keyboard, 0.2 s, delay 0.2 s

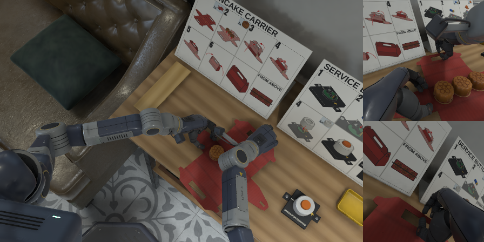R 283 1258 443, 25 95 21, 72 -32 61, 1, tips 18 34 107, 18 57 108, 6 44 68, -10 40 60, -21 40 54. L 98 1272 437, 43 83 -36, -75 11 -65, 32, tips 16 -23 124, 24 -70 125, 7 -71 125, -10 -40 66, -22 -40 60. Base. Camera 1291, 1 93 37, 100 -1 0

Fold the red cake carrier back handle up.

R> a6 r15 s4 i3 l4 x1 middle 0 0 -2 ring 0 1 -2 little 0 0 -1 L> z3
